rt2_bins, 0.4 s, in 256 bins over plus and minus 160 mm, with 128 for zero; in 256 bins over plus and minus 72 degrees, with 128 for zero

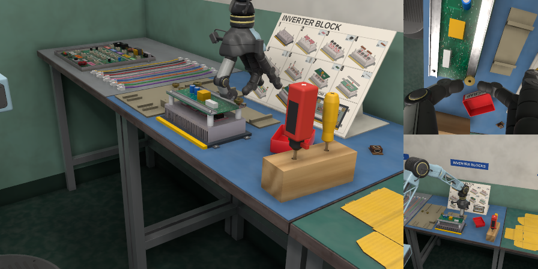R 667 -368 105, 0 0 -100, 100 7 0, 26, tips 0 -26 158, 30 118 163, 0 23 160, -30 122 160. Base. Camera -87 -1140 457, 58 71 -40, 78 -63 0

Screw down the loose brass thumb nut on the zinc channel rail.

0 127 127 138 128 128 128 212 128 128 128 128 129 127 128 128 128 128 128 128 128 128 128
